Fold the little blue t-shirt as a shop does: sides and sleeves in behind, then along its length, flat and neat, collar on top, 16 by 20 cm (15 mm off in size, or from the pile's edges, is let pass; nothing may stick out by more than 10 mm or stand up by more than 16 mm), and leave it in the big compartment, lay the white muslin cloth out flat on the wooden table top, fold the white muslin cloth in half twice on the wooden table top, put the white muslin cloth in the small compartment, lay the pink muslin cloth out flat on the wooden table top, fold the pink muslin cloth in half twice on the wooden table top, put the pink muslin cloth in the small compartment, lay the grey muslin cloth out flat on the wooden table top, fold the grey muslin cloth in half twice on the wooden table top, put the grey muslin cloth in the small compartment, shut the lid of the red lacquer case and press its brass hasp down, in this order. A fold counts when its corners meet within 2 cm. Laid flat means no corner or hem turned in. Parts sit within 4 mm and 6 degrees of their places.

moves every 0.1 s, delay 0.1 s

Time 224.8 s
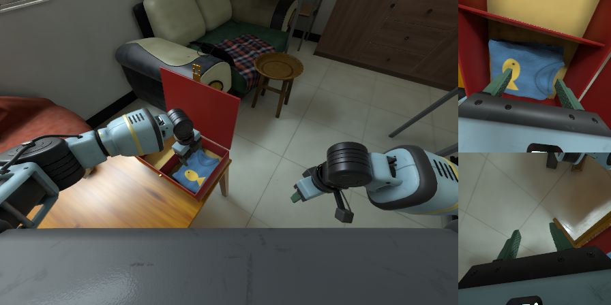C558 R559626284500600500406500467059e630571255 L458649338500600500553500585088e404573287 E500558

L495499506
hold
hold
hold
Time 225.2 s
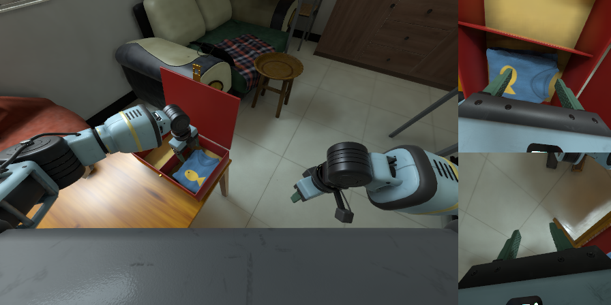C558 R559626284500600500406500467059e630571255 L456649340500600500553500585088e404573287 E500558

L498502502499498500500
L495504504498495501500
L493507505497492501500
L491510507497489501497
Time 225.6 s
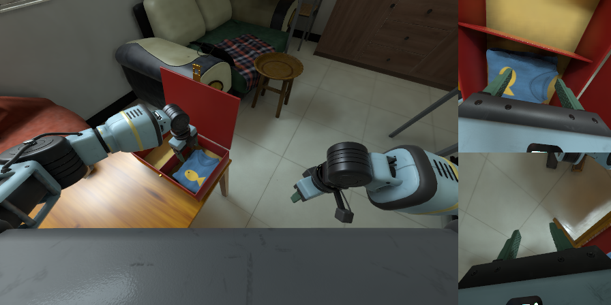C558 R559626284500600500406500467059e630571255 L454650342499600497547503588088e406573287 E500558

L491512507496487502500
L492514506496487502500
L494515504497490501500
L495516503499494501500
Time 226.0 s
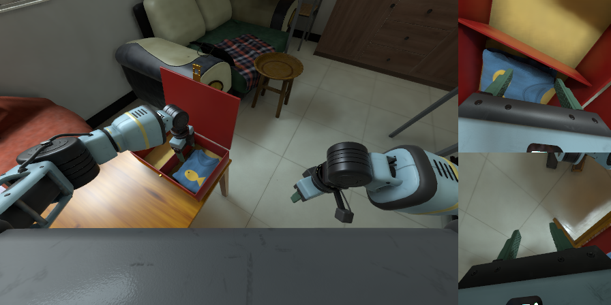C558 R559626284500600500406500467059e630571255 L450656344498600491530509595085e412576288 E500558

L497516502
L499516501
L500514501500500500500
L499509501
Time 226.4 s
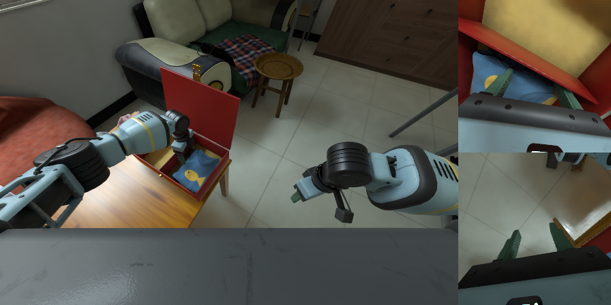C558 R559626284500600500406500467059e630571255 L450663345497600491528509596085e416579288 E500558

L500504500
hold
L500501500
hold
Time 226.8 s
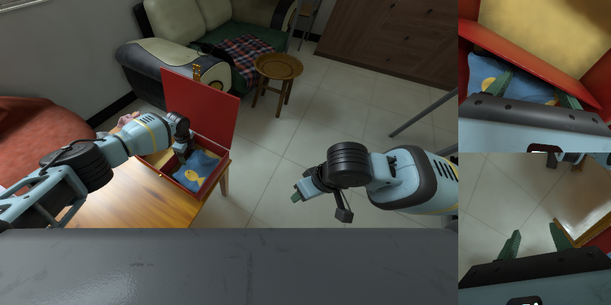C558 R559626284500600500406500467059e630571255 L449664345497600491528509595085e416580288 E500558

hold
L500501500
L500503500
L500506500
L500507500
